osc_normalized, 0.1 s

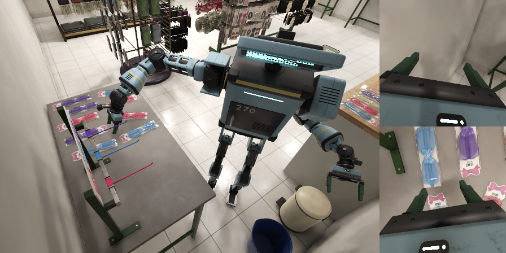R 280 -758 92, 30 -25 -92, -61 -79 2, 79. L 277 481 140, 96 -2 -28, -8 -98 -19, 110. Base. Camera 895 -108 996, -65 -18 -74, -33 94 5

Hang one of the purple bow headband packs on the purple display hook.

[-0.024, -0.050, -0.025, 0.005, -0.008, 0.001, -0.44, 0.000, 0.000, 0.000, 0.000, 0.000, 0.000, -1.00, 0.000, 0.000, 0.000]
